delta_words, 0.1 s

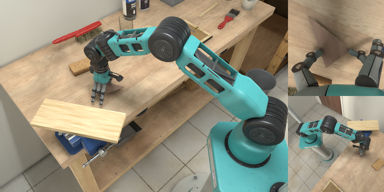R -164 815 701, 1 100 3, -36 4 -93, 57, tips 0 -38 115, 19 79 114, 0 34 113, -19 79 114. Camera 1721, 0 78 63, 100 0 0

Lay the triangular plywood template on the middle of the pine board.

R up 11 close 15t500515496i500496503m500482494r500496503
